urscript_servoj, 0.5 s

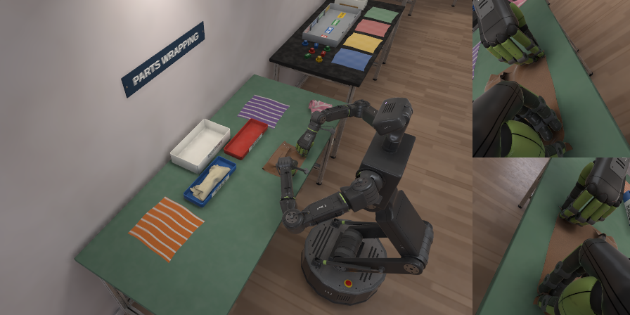R joints 60 49 -66 113 88 -63 -27, 406 -100 16, 1 1 -100, 13 99 1, 0, tips 15 38 125, 21 53 126, 4 54 126, -13 52 122, -28 56 109. L joints 59 44 -64 111 86 -66 -26, 410 79 15, 0 -1 -100, -11 99 -2, 10, tips 15 -34 124, 21 -61 125, 4 -56 125, -12 -58 121, -28 -57 109. Torso joints 342. Base. Camera 32 1225 1407, 37 -58 -73, -85 -52 -1
servoj([1.0492, 0.8537, -1.1503, 1.9669, 1.5394, -1.1042, -0.4674]) # right
rq_move(255) # right
set_thumb([0.015, 0.038, 0.125]) # right
set_index([0.021, 0.053, 0.126]) # right
set_middle([0.004, 0.054, 0.126]) # right
set_ring([-0.013, 0.052, 0.122]) # right
set_little([-0.028, 0.056, 0.109]) # right
servoj([1.0213, 0.7690, -1.1087, 1.9332, 1.5009, -1.1521, -0.4517]) # left
rq_move(229) # left
set_thumb([0.015, -0.034, 0.124]) # left
set_index([0.021, -0.061, 0.125]) # left
set_middle([0.004, -0.056, 0.125]) # left
set_ring([-0.012, -0.058, 0.121]) # left
set_little([-0.028, -0.057, 0.109]) # left
set_torso([0.342])
set_base([0.000, 0.000, 0.0000])

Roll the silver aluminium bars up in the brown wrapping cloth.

servoj([1.0367, 0.8487, -1.1480, 1.9542, 1.5544, -1.0915, -0.4898]) # right
set_thumb([0.016, 0.055, 0.119]) # right
set_index([0.020, 0.042, 0.122]) # right
set_middle([0.005, 0.047, 0.124]) # right
set_ring([-0.013, 0.047, 0.121]) # right
set_little([-0.028, 0.049, 0.109]) # right
servoj([1.0058, 0.7667, -1.1065, 1.9290, 1.4991, -1.1307, -0.4609]) # left
rq_move(255) # left
set_thumb([0.015, -0.043, 0.124]) # left
set_index([0.021, -0.062, 0.125]) # left
set_middle([0.004, -0.047, 0.125]) # left
set_ring([-0.012, -0.049, 0.121]) # left
set_little([-0.028, -0.049, 0.109]) # left
